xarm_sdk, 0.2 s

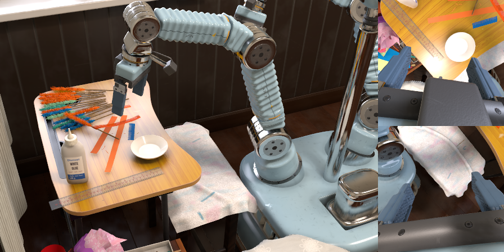R 285 212 192, -27 46 -84, 54 80 27, 94. L 69 636 226, 13 17 -98, 70 -71 -3, 94. Camera -909 877 894, 74 -31 -60, -38 -93 1
right.set_servo_cartesian([284.5, 212.5, 191.7, 162.5, -27.8, 154.3])
right.set_gripper_position(850)
left.set_servo_cartesian([69.5, 636.5, 226.1, -178.3, -12.0, 44.1])
left.set_gripper_position(850)

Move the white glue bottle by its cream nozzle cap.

right.set_servo_cartesian([276.9, 250.3, 179.2, 159.3, -35.5, 149.0])
left.set_servo_cartesian([69.6, 668.3, 223.2, -178.2, -15.2, 54.1])
